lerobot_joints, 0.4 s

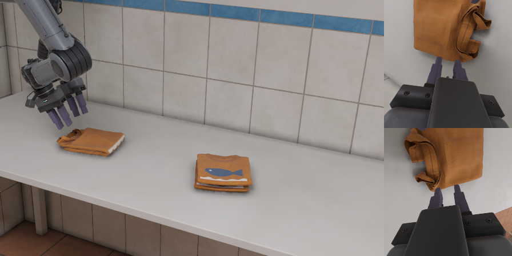R joints 38 8 -136 107 10 -91 44, 105 2 899, 44 6 -90, 89 -16 42, 28. L joints -32 42 -59 119 34 -41 -65, 128 126 900, 39 -21 -90, -89 16 -43, 28. Torso joints 643. Base. Camera 652 -1584 1552, -5 93 -37, 100 7 4
{"right_j1.pos": 37.9, "right_j2.pos": 8.5, "right_j3.pos": -135.7, "right_j4.pos": 107.3, "right_j5.pos": 9.8, "right_j6.pos": -90.6, "right_j7.pos": 44.4, "right_grip.pos": 30, "left_j1.pos": -32.4, "left_j2.pos": 41.7, "left_j3.pos": -58.9, "left_j4.pos": 118.8, "left_j5.pos": 33.8, "left_j6.pos": -40.6, "left_j7.pos": -65.3, "left_grip.pos": 29, "t1.pos": 643.0, "forward.pos": 0.0, "left.pos": 0.0, "turn_left.pos": 0.0}

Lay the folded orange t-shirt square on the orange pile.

{"right_j1.pos": 29.4, "right_j2.pos": 24.3, "right_j3.pos": -113.7, "right_j4.pos": 113.9, "right_j5.pos": 3.1, "right_j6.pos": -82.4, "right_j7.pos": 28.2, "right_grip.pos": 30, "left_j1.pos": -27.1, "left_j2.pos": 40.1, "left_j3.pos": -50.9, "left_j4.pos": 122.8, "left_j5.pos": 13.7, "left_j6.pos": -58.2, "left_j7.pos": -52.7, "left_grip.pos": 29, "t1.pos": 643.0, "forward.pos": 0.0, "left.pos": -0.1, "turn_left.pos": 0.0}
